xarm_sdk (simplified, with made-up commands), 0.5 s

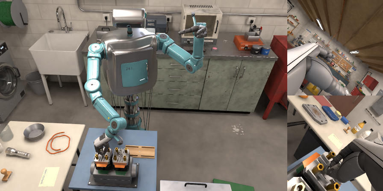R 574 -356 982, 2 0 -100, -21 -98 0, 0, tips 14 37 123, 18 56 124, 6 44 68. L 511 152 1592, 27 -96 5, -92 -28 -27, 96, tips 15 12 123, 21 -106 124, 4 -106 125. Base. Camera 1383 -418 2015, -73 28 -62, 36 93 0
right.set_servo_cartesian([573.6, -356.1, 981.9, -179.9, -1.1, -12.0])
right.set_gripper_position(0)
right.move_thumb(14.3, 36.8, 123.5)
right.move_index(18.0, 55.8, 124.3)
right.move_middle(6.5, 43.9, 68.2)
left.set_servo_cartesian([511.5, 152.1, 1592.1, -78.7, -74.3, -175.2])
left.set_gripper_position(850)
left.move_thumb(15.1, 11.9, 123.1)
left.move_index(21.2, -105.6, 124.3)
left.move_middle(4.1, -106.1, 125.3)
base.move(0.0, 0.0, 0.0)

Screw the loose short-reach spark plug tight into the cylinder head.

right.set_servo_cartesian([570.2, -355.6, 977.2, -179.8, 0.1, -12.2])
right.set_gripper_position(95)
right.move_thumb(15.2, 28.4, 124.1)
right.move_index(14.8, 65.9, 125.1)
right.move_middle(6.7, 44.6, 69.4)
left.set_servo_cartesian([512.0, 151.7, 1591.9, -78.7, -74.3, -175.1])
base.move(-0.2, 0.1, 0.0)
